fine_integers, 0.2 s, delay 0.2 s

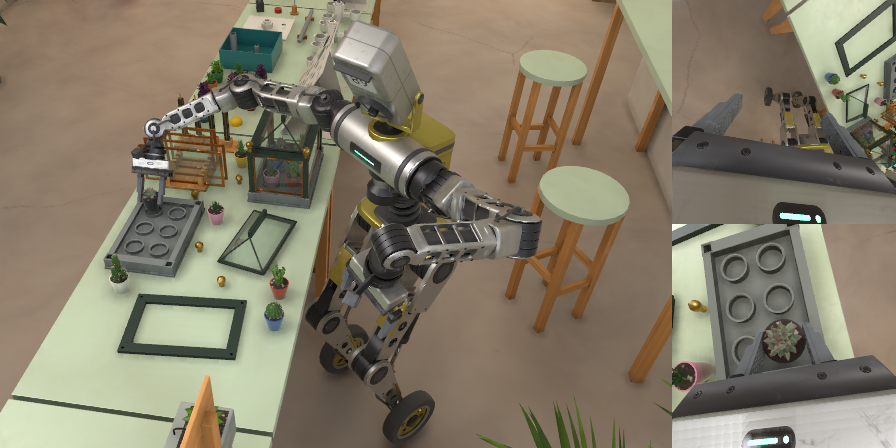R 482 -524 81, 42 41 -81, 70 -71 0, 50. L 419 375 382, 0 -26 -97, 0 -97 26, 110. Base. Camera 994 979 1315, -48 -58 -66, -79 61 4
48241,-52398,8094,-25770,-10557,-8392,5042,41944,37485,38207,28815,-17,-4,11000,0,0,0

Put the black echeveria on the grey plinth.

47967,-52313,7309,-25765,-10559,-8402,4000,41944,37488,38204,28814,-16,-4,11000,1,-2,0
